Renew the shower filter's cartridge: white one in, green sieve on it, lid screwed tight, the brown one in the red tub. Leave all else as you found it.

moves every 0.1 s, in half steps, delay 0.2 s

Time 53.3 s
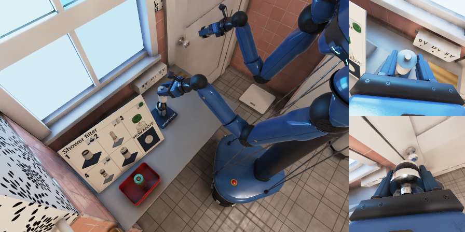C560 R534687496439565545573525563059e613708439 L476705407425560529536500593044e577703344

hold
hold
hold
hold
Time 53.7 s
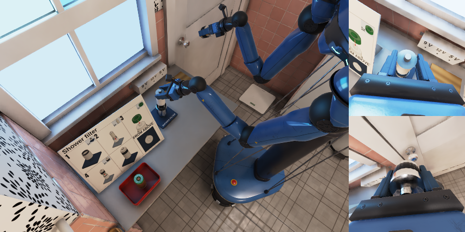C560 R534687497439565546573525563059e613708439 L474704403425560527534500594044e576703344

hold
L502500500
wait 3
L500512498
L500524498500498500500
L500532498
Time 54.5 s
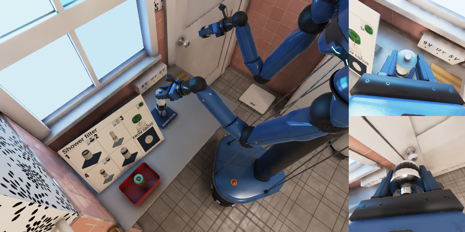C560 R534687497439565546573525563059e613708439 L474704403425560527534500594044e576703343

L500536500
L500548500
L502558500
L502554498
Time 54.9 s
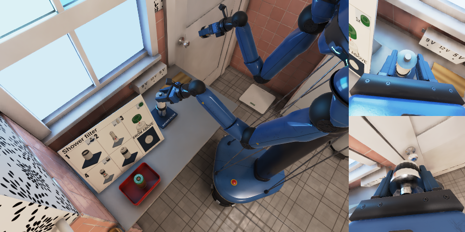C560 R534687497439565546573525563059e613708439 L474711403424560526533500594044e578704342

L502544500
L502532500
L502520500498500500519
L500508500
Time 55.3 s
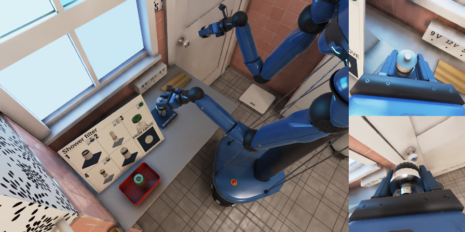C560 R534687497439565546573525563059e613708439 L474722403424560527533500594044e581705340

hold
hold
hold
hold
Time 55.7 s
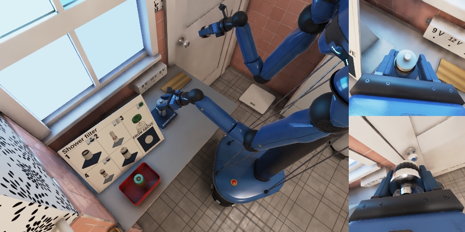C560 R534687497439565546573525563059e613708439 L474726403424560526533500594061e581706340

hold
hold
L502480498
L500458498
L498436492
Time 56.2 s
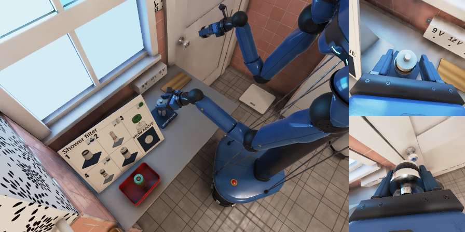C560 R534687497439565546573525563059e613708439 L474726403424560526533500594063e581706340

L497428482500496500500
L492446456500490500500
L485474427500486500500
L482496405500482500500
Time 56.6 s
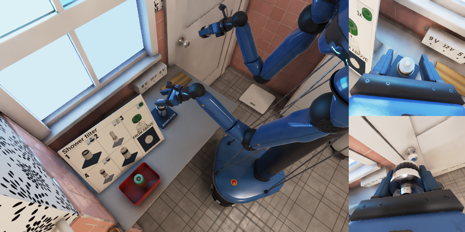C560 R534687497439565546573525563059e613708439 L474712400424560525531500595063e579705341

L483508395500480500500
L483514393500480500500
L481514395500478500500
L483514395500478500500
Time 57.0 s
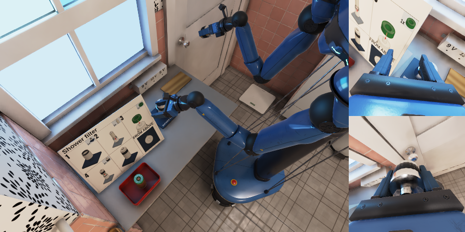C560 R534687496439565545573525563059e613708439 L470712379421560514518500598063e581706336

L483516395500478500500
L483518395500478500500
L483520395498478500500
L485522395498478498500
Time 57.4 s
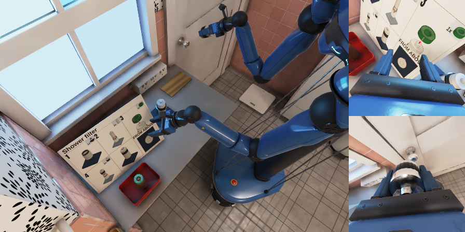C560 R534687497439565545573525563059e613708439 L466715359420560503504500600063e583708330

L485522395500478498500
L485520395500478500500
L485520395500478500500
L485522395500478500500
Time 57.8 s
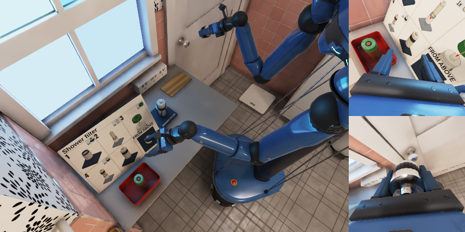C560 R534687496439565545573525563059e613708439 L462720333422561489485500599063e583708327

L484522399498478500500
L488516419498482500500
L490510444500488500500
L497504472
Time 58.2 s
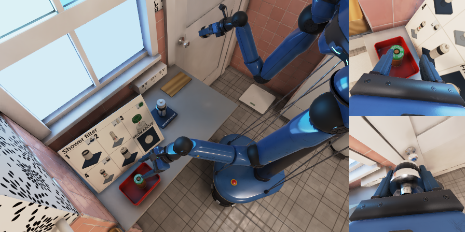C560 R534687496439565546573525563059e613708439 L459725310425561476470500595063e581707323

L500500492
hold
hold
L488510497
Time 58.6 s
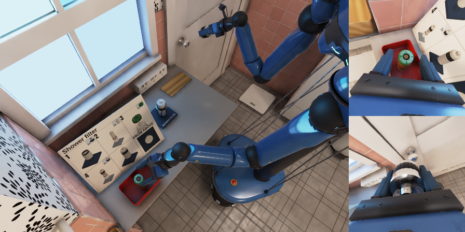C560 R534687496439565546573525563059e613708439 L458726305425561474466500594063e580707322

L478520493
L478524493500498498500
L484522495
L492516498
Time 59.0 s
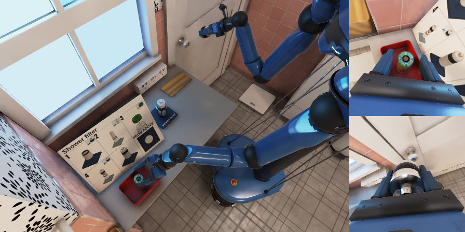C560 R534687497439565546573525563059e613708439 L455728304425561474466500594063e578706322

L498508498
L500504500
hold
L500500500
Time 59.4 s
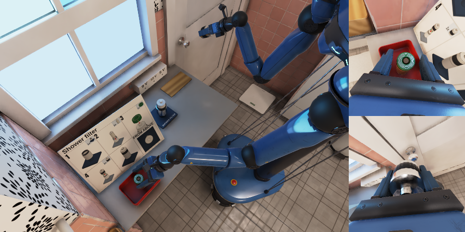C560 R534687496439565546573525563059e613708438 L453732304426562473466500594063e576706322

L500498500500500500466
hold
hold
hold
hold
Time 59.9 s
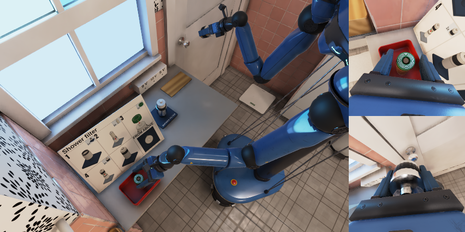C560 R534687496439565546573525563059e613708439 L453732304426562473466500594055e576706322

hold
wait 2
L500492500
L500484500
L500470500
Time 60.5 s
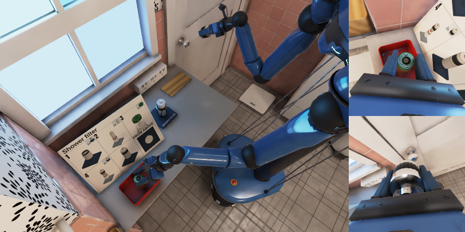C560 R534687496439565546573525563059e613708439 L453732304426562473466500594041e576706322

L500454500
L502436506500502500500
L505424518500504500500
L510432542500508500500
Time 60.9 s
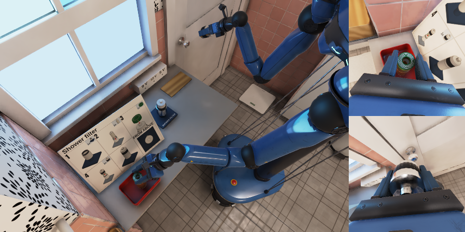C560 R534687496439565546573525563059e613708439 L453726304426562473466500594041e575705322

L513450569500514500500
L516466587500518500500
L518472597500520500500
L520476599500520500500
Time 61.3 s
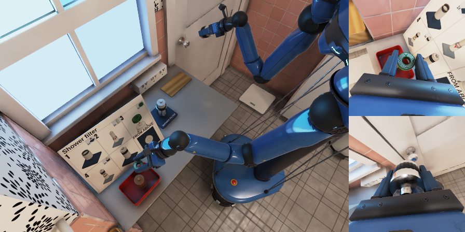C560 R534687496439565546573525563059e613708439 L455711315424562479474500596041e574705324

L522476599500520500500
L520476599500520500500
L520476599500520500500
L520476599500520500500
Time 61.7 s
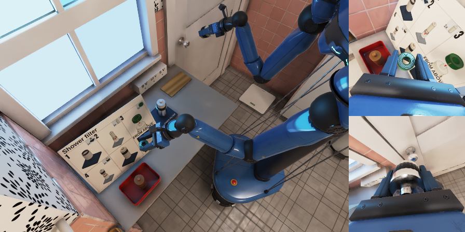C560 R534687497439565546573525563059e613708439 L460705337422561490488501599041e576706328

L522480599500520500500
L520488597502520500500
L520496595502520500500
L520504595500520500500
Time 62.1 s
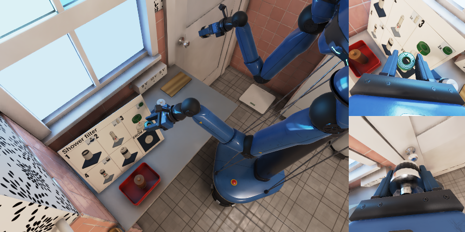C560 R534687497439565546573525563059e613708438 L464701359421561502503501600041e575705333

L520512593500518500500
L520522591500518500500
L520532591500518500500
L520540589502518500500
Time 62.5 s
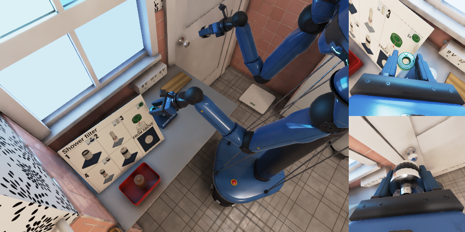C560 R534687496439565546573525563059e613708439 L469702380422561513517501599041e576705338

L520542585502518500500
L517536567500514500500
L512526545500510500500
L505514522
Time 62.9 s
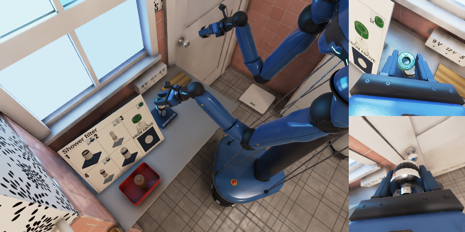C560 R534687497439565546573525563059e613708439 L473711399424561523530501596041e578704341

hold
hold
hold
hold
L502508500500500498500
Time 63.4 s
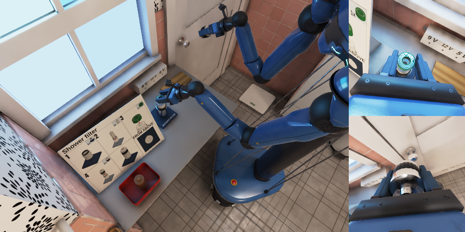C560 R534687497439565546573525563059e613708439 L474714403425561525533501595041e578704342

L502518500502502498500
L500524500
L500522498
L502518498
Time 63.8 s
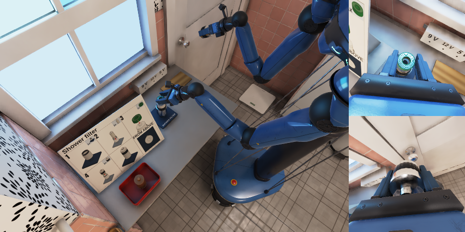C560 R534687497439565546573525563059e613708439 L474716403426562526533500594041e578704342

L500514500500500500523
L500508500
hold
hold
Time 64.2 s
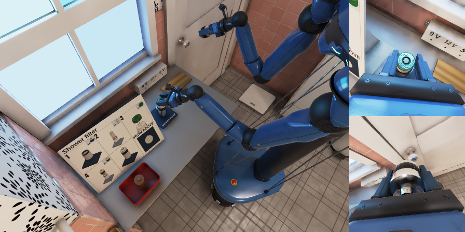C560 R534687496439565546573525563059e613708439 L474720403426562527533499594041e579705341

L500502500
hold
hold
hold
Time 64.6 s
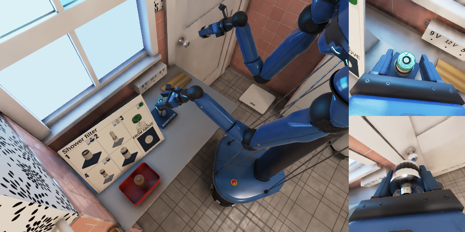C560 R534687497439565546573525563059e613708439 L474721403426562527533499594064e579705341

R487504481500496502500 L516498495
R472510459502490502500 L533498487
R457516434502482502500 L547506482
R446518416502478504500 L555516480500500500476
R440520409502476502500 L549542482
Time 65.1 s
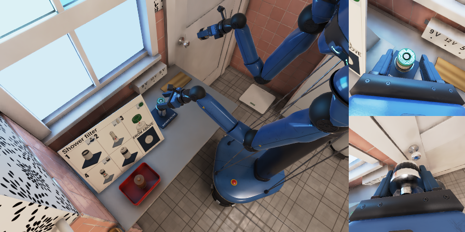C560 R531688492437564544571525566059e614709437 L478720402426562527533500594064e582706339

R438522409500476500500 L533566487
R438524409498476496500 L516584495
R438526407496474492500 L504592500
R440526407495474488500 L496588502
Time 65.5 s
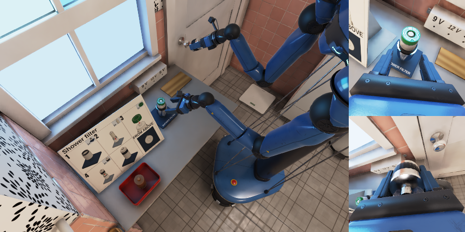C560 R518692473430563533559525577059e615709433 L487729398426562526533500594058e591709333

R444526409495476486500 L494576502
R446526412495476482500 L496554500
R448524412497476476500 L500536500
R450524414497476472500 L500522500
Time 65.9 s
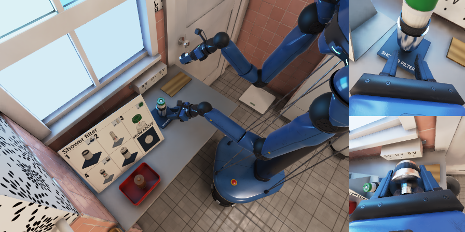C560 R506698456430568520547523585059e607708432 L487746399426562526533500594040e592709332

R454524418497478470500 L500514500
R455524424497480470500
R457522426499480468500 L502512498
R459522430499480468500
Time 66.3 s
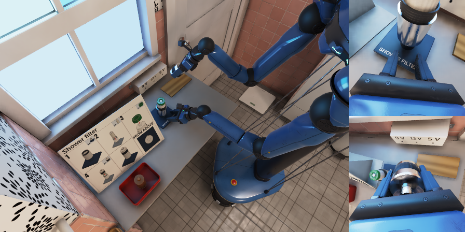C560 R494704434444583506534516593059e591703429 L487753399425561527533500594040e592709333

R463520434501482468500
R467518440502484466500
R469516443502484466500
R468516445504484466500
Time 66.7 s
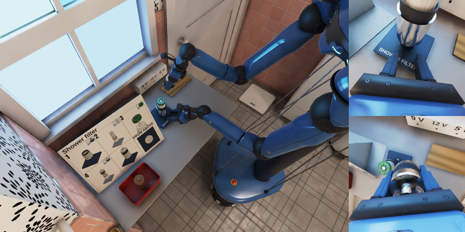C560 R486709421463593500525510596059e575693424 L487753399425561527534500594040e592709333

R468514447503486468500
R476512457503488474500
R483508469501492482500
R491504484500496492500
